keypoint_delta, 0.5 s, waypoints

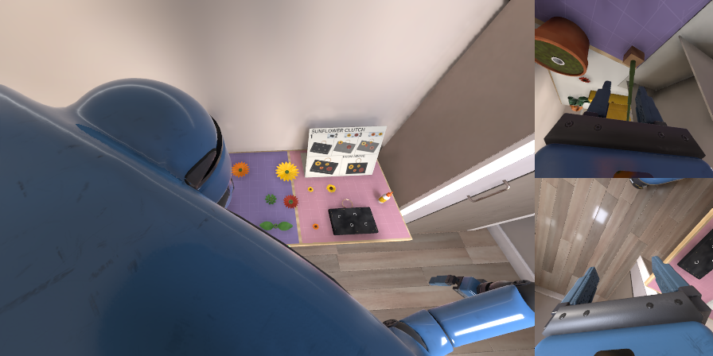R 618 719 -37, 0 100 0, -71 0 71, 94. L -383 800 534, -55 79 -26, 42 0 -91, 45. Base. Head 45 60. Camera 954, 0 87 50, 100 0 0

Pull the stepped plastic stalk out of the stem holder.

R500500500 L467548498537495470504495447 B500500500
